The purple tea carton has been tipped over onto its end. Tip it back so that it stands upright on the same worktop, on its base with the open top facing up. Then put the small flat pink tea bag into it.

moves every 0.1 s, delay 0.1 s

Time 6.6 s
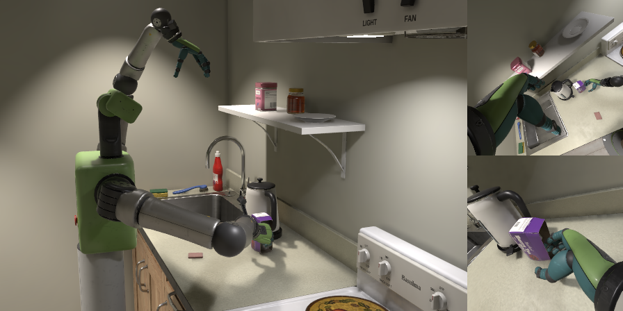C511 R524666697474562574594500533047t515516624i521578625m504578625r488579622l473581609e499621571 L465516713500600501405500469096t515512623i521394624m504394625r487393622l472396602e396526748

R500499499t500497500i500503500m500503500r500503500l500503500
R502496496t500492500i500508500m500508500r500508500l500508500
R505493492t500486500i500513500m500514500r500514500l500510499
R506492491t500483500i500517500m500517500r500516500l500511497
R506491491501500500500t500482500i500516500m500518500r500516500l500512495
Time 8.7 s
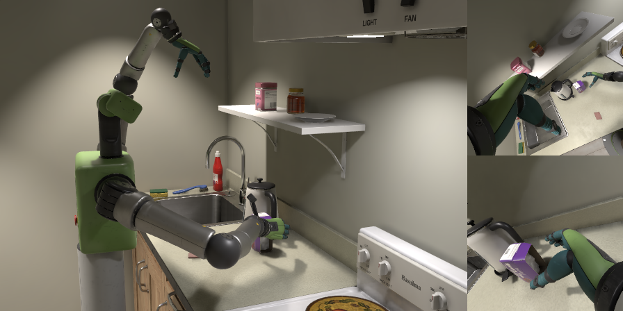C511 R536656692484549586597493522096t515491624i521603625m504603625r488604622l472602603e495627565 L465516713500600501405500469096t515512623i521394624m504394625r487393622l472396602e396526748

R498509516
R496513522500499500500
R495514524t500505501i500495501m500497500r500498500l500499501
R496513522t500507501i500493501m500495500r500496500l500497501
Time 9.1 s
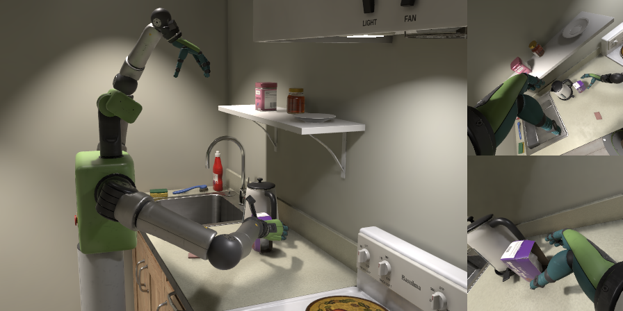C511 R535659698484549585597493523096t515491624i521603625m504603625r488604622l472602603e496630570 L465516713500600501405500469096t515512623i521394624m504394625r487393622l472396602e396526748

R497511519m500495500l500497502
R497509515t501500500i500501500m501500500r500495500l500497501
R498507512t500504500i500499500m500499500
R499504507t500500499m500498500r500499500
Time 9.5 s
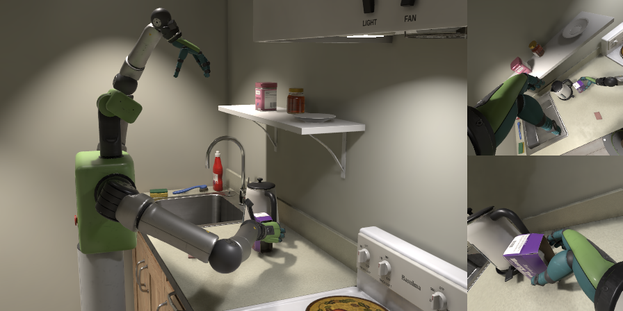C511 R534664707483549585597493523086t515497625i521597626m504599625r488600622l473598606e497636578 L465516713500600501405500469096t515512623i521394624m504394625r487393622l472396602e396526748

Rt500502500i500498500m500498500r500499500
Rt500498500m500498500
Rt500503500i500499500m500497500r500498500l500489504
Rt500509500i500493500m500492500r500493500l500485504
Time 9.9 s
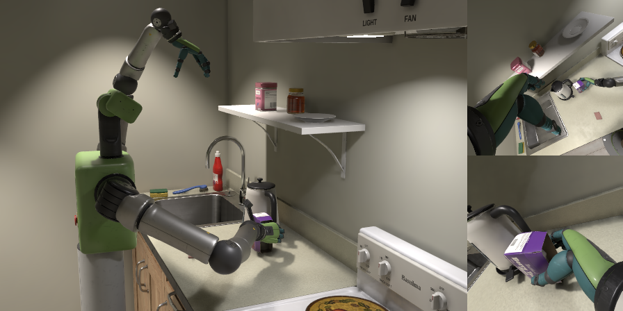C511 R534666709483549585597493523084t515498625i521596626m504597625r488597622l473597606e497638580 L465516713500600501405500469096t515512623i521394624m504394625r487393622l472396602e396526748

Rt500511500i500490500m500488500r500489500
Rt500511500i500490500m500488500r500489500
Rt500498500i500490500m500488500r500489500l500497500
Ri500501500m500495500r500495500
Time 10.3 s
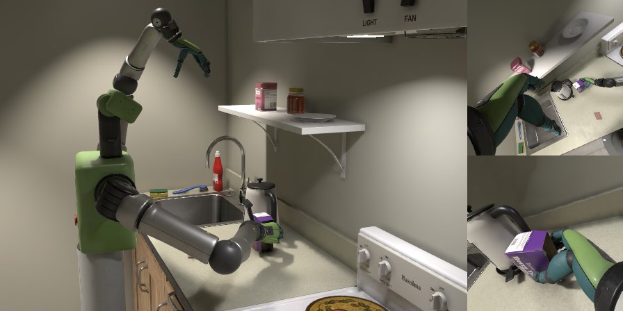C511 R534666709483549585597493523063t515508625i521587626m504585625r488586622l473582610e497638580 L465516713500600501405500469096t515512623i521394624m504394625r487393622l472396602e396526748

Rt500503500i500501500m500501500l500502500
Rt500512500i500501500r500499500
Rt500515500i500496500m500500499
hold
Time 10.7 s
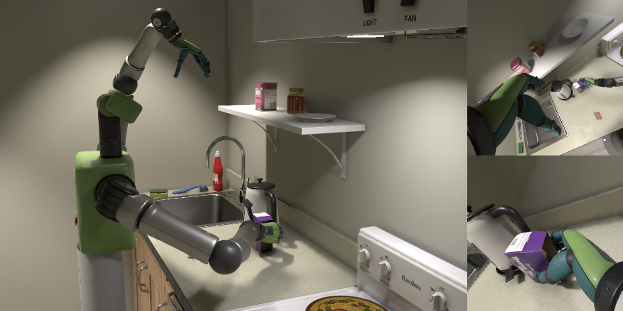C511 R534665709483549585597493523063t516508625i521586626m504584625r488583622l472584610e497638580 L465516713500600501405500469096t515512623i521394624m504394625r487393622l472396602e396526748

Rt500511499i500494499m500496499l500498500
hold
Ri500495500m500496500
Rm500497500
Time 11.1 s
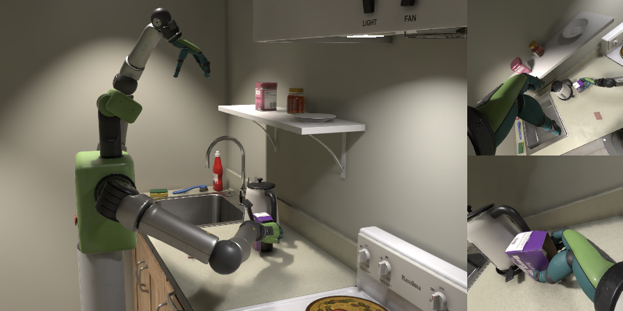C511 R534666709483549585597493523060t516509625i521585625m504583625r488583622l473582610e497638580 L465516713500600501405500469096t515512623i521394624m504394625r487393622l472396602e396526748

hold
R500498500
R499493499498500499500
R499488499495500498500
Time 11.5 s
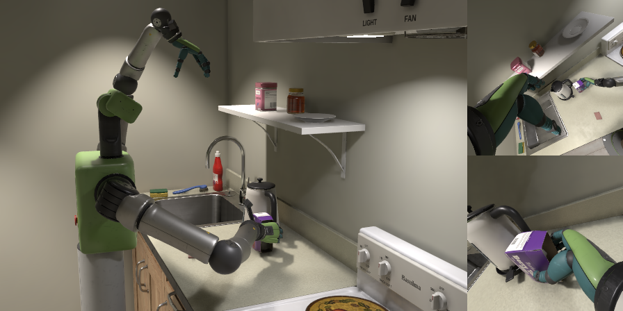C511 R534665708484550585597493523060t515509624i521585626m504583625r488583622l472582610e497638580 L465516713500600501405500469096t515512623i521394624m504394625r487393622l472396602e396526748

R498487499491500497500e512470502
R498489498487499496500e514463505
R498490498484499495500
R497491498482500494500
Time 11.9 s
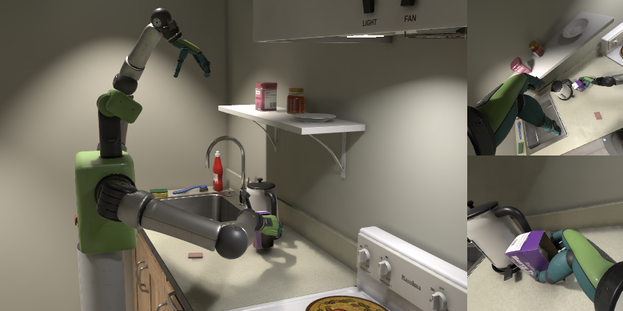C511 R533661707486563576597492524060t515509624i521585626m504583625r488583622l472582610e501627581 L465516713500600501405500469096t515512623i521394624m504394625r487393622l472396602e396526748

R497492498482500494500
R497494498482499494500
R497496498482499494500e506470517
R497497498482500494500e505471519
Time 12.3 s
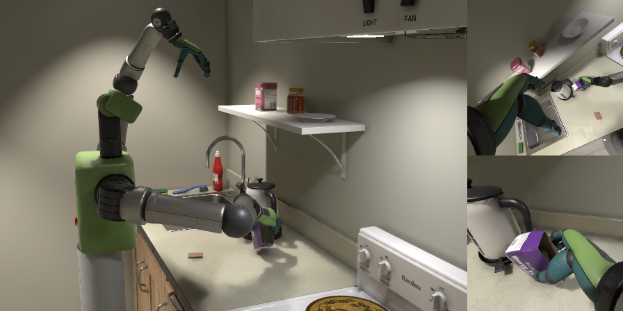C511 R532658706492582557596490527060t515509624i521585626m504583625r488583622l472582610e505613586 L465516713500600501405500469096t515512623i521394624m504394625r487393622l472396602e396526748

R497498499483500494500e503476521
R497499499482500494500
R497500499482500494500
R497501500483500494500
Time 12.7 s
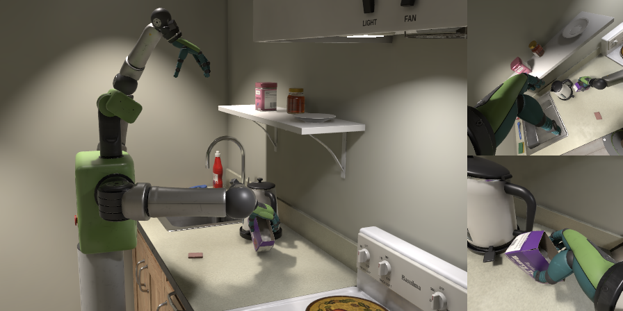C511 R531658704500594533595489529060t515509624i521585626m504583625r488583622l472582610e506603595 L465516713500600501405500469096t515512623i521394624m504394625r487393622l472396602e396526748

R497502500483500494500
R497503499482500494500e498484528
R496505499482499494500e497485529
R497506500482500495500e496488529
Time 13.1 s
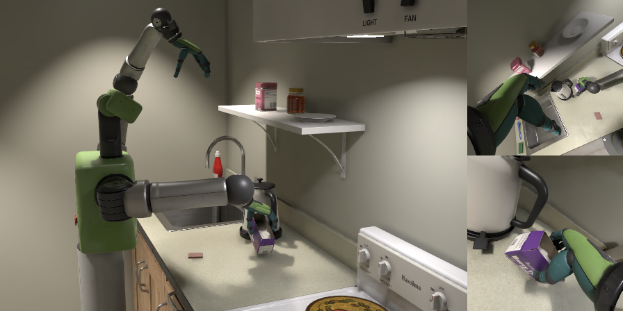C511 R530660703509599507594489532060t515509624i521585626m504583625r488583622l472582610e506596606 L465516713500600501405500469096t515512623i521394624m504394625r487393622l472396602e396526748

R497507500482500495500e495492530
R497508500483500494500e494494530
R496509499483500494500
R497509499483499494500
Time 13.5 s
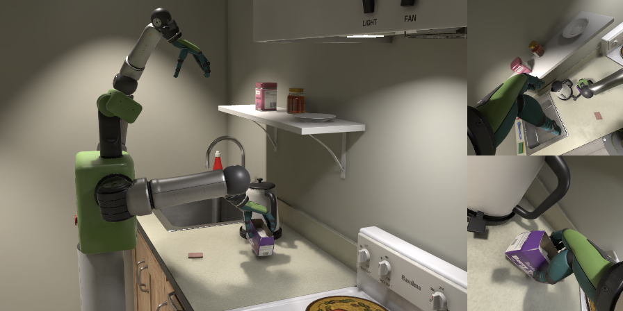C511 R529663702517597482593491535060t516509624i521585626m504583625r488583622l472582610e504592619 L465516713500600501405500469096t515512623i521394624m504394625r487393622l472396602e396526748

R497510500484499494500
R497509500486500495500
R498507500490500497500
R499505500493500498500e497507510
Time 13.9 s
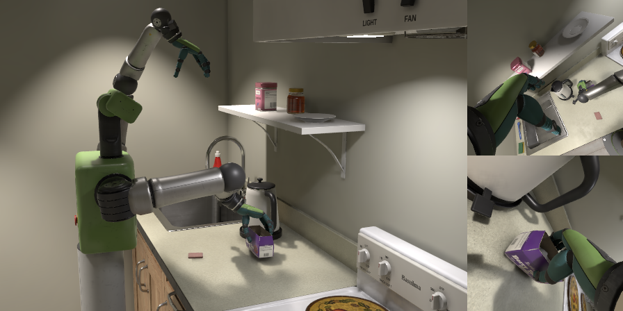C511 R527667701524589460592492537060t516509624i521585626m504583625r488583622l472582610e500593631 L465516713500600501405500469096t515512623i521394624m504394625r487393622l472396602e396526748

hold
R499500500499500499500
hold
hold
